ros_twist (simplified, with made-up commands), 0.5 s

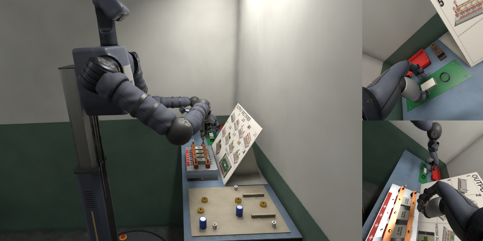R 444 123 989, 0 2 -100, 23 97 2, 3, tips 15 37 124, 24 54 125, 5 57 125, -10 42 56, -22 42 51. L 515 433 898, 0 0 -100, -100 -3 0, 36, tips 15 -21 125, 24 -73 125, 6 -73 125, -10 -40 66, -22 -39 60. Base. Camera 369 -1039 1475, -3 95 -32, 100 2 -4

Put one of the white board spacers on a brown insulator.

right_twist: {linear: {x: 0.003, y: 0.104, z: -0.009}, angular: {x: 0.01, y: -0.01, z: 0.47}}
right_gripper: {position: 0.000}
right_thumb: {thumb_x: 0.000, thumb_y: 0.000, thumb_z: 0.000}
right_index: {index_x: 0.000, index_y: 0.000, index_z: 0.000}
right_middle: {middle_x: 0.000, middle_y: 0.000, middle_z: 0.000}
right_ring: {ring_x: 0.000, ring_y: 0.000, ring_z: 0.000}
right_little: {little_x: 0.000, little_y: 0.000, little_z: 0.000}
left_twist: {linear: {x: 0.000, y: 0.000, z: 0.000}, angular: {x: 0.00, y: 0.00, z: 0.00}}
left_gripper: {position: 0.036}
left_thumb: {thumb_x: 0.000, thumb_y: 0.000, thumb_z: 0.000}
left_index: {index_x: 0.000, index_y: 0.000, index_z: 0.000}
left_middle: {middle_x: 0.000, middle_y: 0.000, middle_z: 0.000}
left_ring: {ring_x: 0.000, ring_y: 0.000, ring_z: 0.000}
left_little: {little_x: 0.000, little_y: 0.000, little_z: 0.000}
cmd_vel: {linear: {x: 0.000, y: 0.000}, angular: {z: 0.000}}
